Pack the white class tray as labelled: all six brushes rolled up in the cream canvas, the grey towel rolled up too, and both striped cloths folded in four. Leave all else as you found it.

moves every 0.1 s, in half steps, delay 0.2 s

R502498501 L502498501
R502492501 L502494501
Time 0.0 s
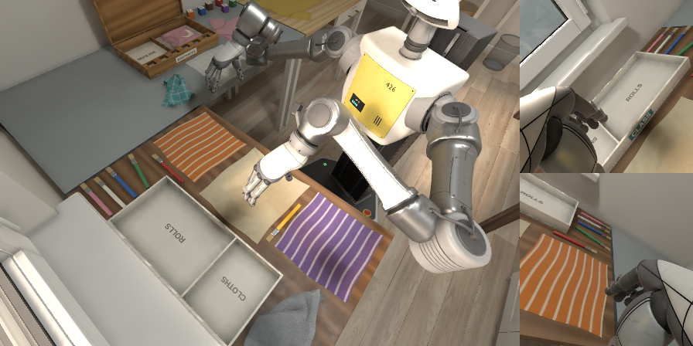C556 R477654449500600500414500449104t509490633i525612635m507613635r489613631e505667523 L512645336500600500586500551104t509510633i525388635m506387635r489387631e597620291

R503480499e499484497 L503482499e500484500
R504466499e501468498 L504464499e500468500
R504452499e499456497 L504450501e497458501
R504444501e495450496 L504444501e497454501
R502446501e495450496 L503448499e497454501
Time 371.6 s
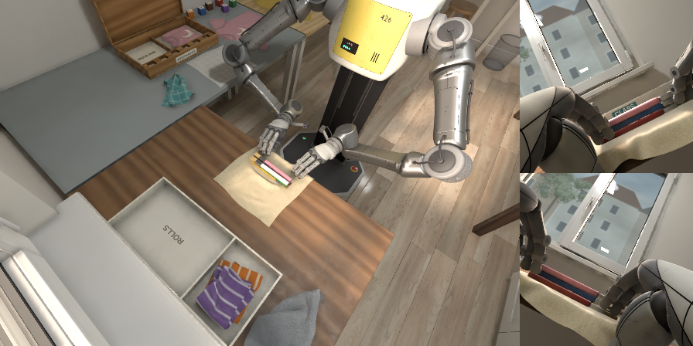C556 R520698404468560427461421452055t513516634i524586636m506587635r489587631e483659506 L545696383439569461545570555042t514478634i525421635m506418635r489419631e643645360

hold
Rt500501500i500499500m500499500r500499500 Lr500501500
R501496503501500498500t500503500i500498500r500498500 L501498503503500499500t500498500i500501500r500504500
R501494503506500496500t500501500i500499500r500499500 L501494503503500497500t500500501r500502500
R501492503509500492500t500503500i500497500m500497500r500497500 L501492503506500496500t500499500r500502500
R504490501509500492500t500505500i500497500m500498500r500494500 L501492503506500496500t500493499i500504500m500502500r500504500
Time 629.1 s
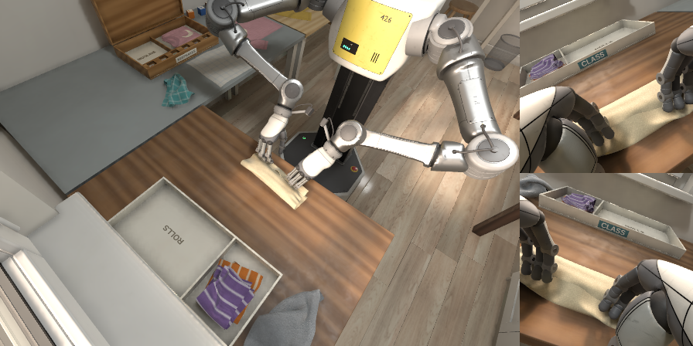C556 R524689395516597480427498431043t514521634i525581635m506581635r489581631e472609478 L542689374481596518573502569043t514479634i525419635m507419635r489418631e653626352

R503502505501500498500 L504502506503500499500
R504502508501500498500 L504502506
R506502508 L504500506501500498500
R506500506 L506500506
R508498507 L508500509
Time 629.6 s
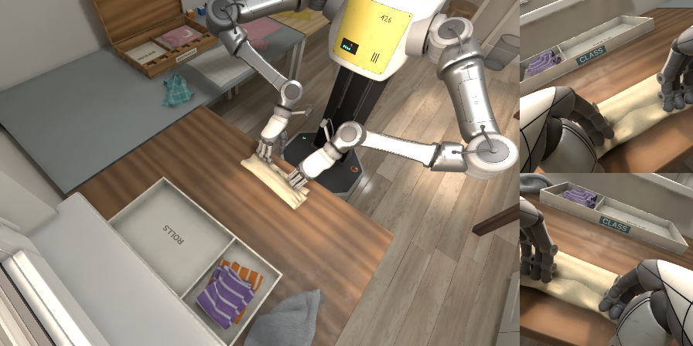C556 R524690396518597481427500431043t514521634i525581635m506581635r489581631e472610479 L543690375482597519573500569043t514479634i525419635m507419635r489418631e654627352

R508498509 L510500509
R508498509 L510498509
R510498509 L511498512
R511498510 L511498512
R509498511 L511498512
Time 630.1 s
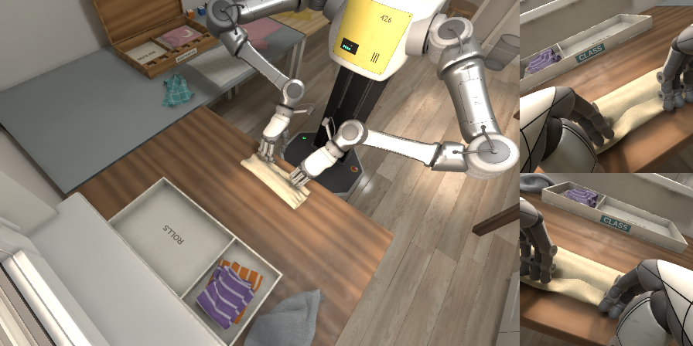C556 R526690398517597481427500431043t514521634i525581635m506581635r489581631e473611478 L545691377482597519573500569043t514479634i525419635m507419635r489418631e655627352

R506500508
hold
hold
hold
hold
R499488502 L504498506
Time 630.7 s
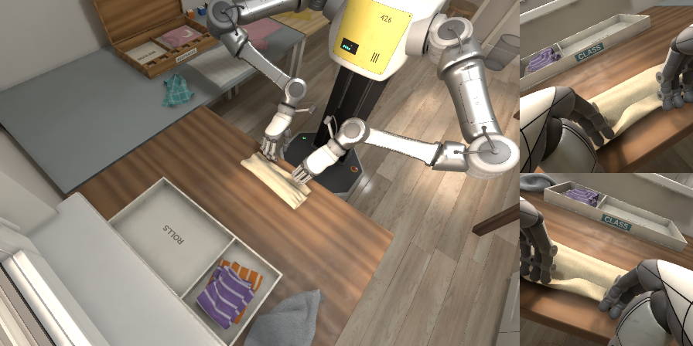C556 R528691399517597481427500431043t514521634i525581635m506581635r489581631e473612479 L547691378482597519573500569043t514479634i525419635m507419635r489418631e656628352

R497478501e498480499 L508498509
R497476501e498478499 L510498509
R496478501e497480501 L510500509
R494482500 L510500509
R494484498 L508500509e503496499
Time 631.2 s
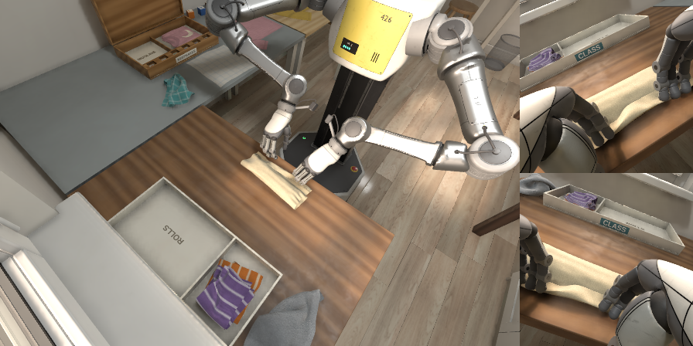C556 R527686399517597481427500431043t514521634i525581635m506581635r489581631e472608479 L548691380482597519573500569043t514479634i525419635m507419635r489418631e657628353

R493486496 L508498509499500502500
R489488494499500502500 L508498509
R484490491497500503500 L508500509497500501500
R482492486497500503500 L508500509497500503500
R480494483497500503500 L507500511496500505500
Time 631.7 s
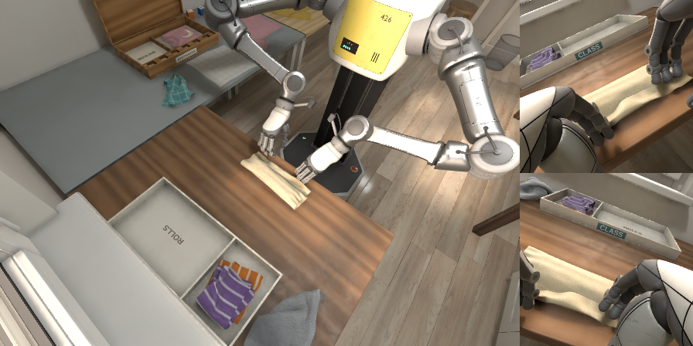C556 R524683397516597480427498431043t514521634i525581635m506581635r489581631e471605480 L550691381481597518573501569043t514479634i525419635m507419635r489418631e659629353

R480494483494500504500 L508500509496500505500
R486496491 L504500506497500503500
hold
hold
L501498503
